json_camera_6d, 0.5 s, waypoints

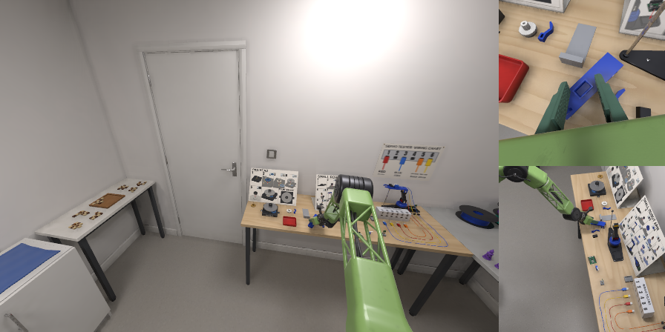R 481 407 1356, -12 32 94, 94 -26 20, 44. Base. Camera 970, 0 -91 -42
{"arm": {"position": [0.481, 0.407, 1.356], "rotation": [-0.309, -0.912, 0.269, 0.944, -0.260, 0.203], "gripper": 0.044}, "base": [0.000, 0.000, 0.000]}

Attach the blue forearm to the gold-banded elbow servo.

{"arm": {"position": [0.481, 0.410, 1.358], "rotation": [-0.296, -0.916, 0.270, 0.948, -0.248, 0.198], "gripper": 0.044}, "base": [0.000, -0.001, 0.000]}
